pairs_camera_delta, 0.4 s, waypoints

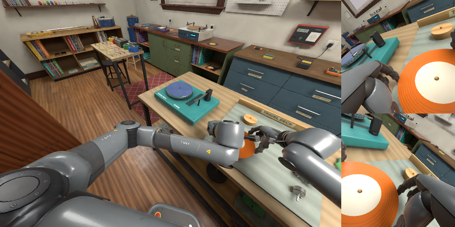R 391 135 532, -11 66 74, 27 -70 66, 49, tips 15 2 124, 28 91 125, 6 44 75, -13 40 67. L 221 114 551, 12 68 72, -3 73 -68, 49, tips 14 -2 124, 28 -91 125, 6 -44 75, -13 -40 67. Base. Camera 514, 0 -70 -72

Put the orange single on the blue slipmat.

R: position x=-4 y=-16 z=-15 rotation rx=+0.1 ry=-0.4 rz=-0.1 grip=-2 thumb thumb_x=+2 thumb_y=+0 thumb_z=+0 index index_x=-1 index_y=-2 index_z=+0 middle middle_x=+0 middle_y=+0 middle_z=-1 ring ring_x=+0 ring_y=+0 ring_z=-1 | L: position x=+2 y=-15 z=-17 rotation rx=+0.0 ry=+0.2 rz=+0.0 grip=-2 thumb thumb_x=+3 thumb_y=-1 thumb_z=+0 index index_x=+0 index_y=+1 index_z=+0 middle middle_x=+0 middle_y=+0 middle_z=-2 ring ring_x=+0 ring_y=+0 ring_z=-1 | base forward=+0 left=+0 turn_left=+0.0
